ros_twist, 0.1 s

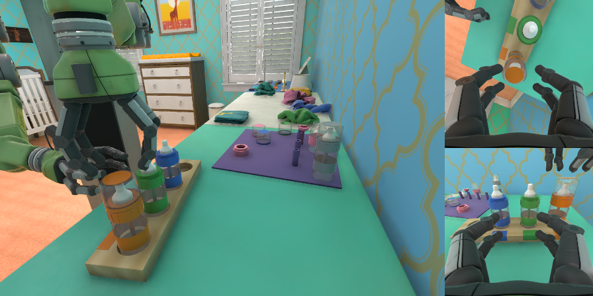R 449 81 96, 51 85 -14, 86 -52 0, 61, tips 19 -39 147, 18 38 146, -18 38 147, -18 -39 147. L 604 121 186, 1 0 -100, 19 98 0, 53, tips 19 34 146, 18 -35 147, -18 -35 147, -18 35 146. Base. Camera 925 160 322, -85 33 -40, 38 92 -5

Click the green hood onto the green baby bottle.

right_twist: {linear: {x: 0.000, y: 0.000, z: 0.000}, angular: {x: 0.00, y: 0.00, z: 0.00}}
right_gripper: {position: 0.061}
right_thumb: {thumb_x: 0.000, thumb_y: 0.000, thumb_z: 0.000}
right_index: {index_x: 0.000, index_y: 0.000, index_z: 0.000}
right_middle: {middle_x: 0.000, middle_y: 0.000, middle_z: 0.000}
right_ring: {ring_x: 0.000, ring_y: 0.000, ring_z: 0.000}
left_twist: {linear: {x: -0.116, y: 0.192, z: -0.002}, angular: {x: 0.05, y: -0.01, z: 0.66}}
left_gripper: {position: 0.053}
left_thumb: {thumb_x: 0.000, thumb_y: 0.000, thumb_z: 0.000}
left_index: {index_x: 0.000, index_y: 0.000, index_z: 0.000}
left_middle: {middle_x: 0.000, middle_y: 0.000, middle_z: 0.000}
left_ring: {ring_x: 0.000, ring_y: 0.000, ring_z: 0.000}
cmd_vel: {linear: {x: 0.000, y: 0.000}, angular: {z: 0.00}}
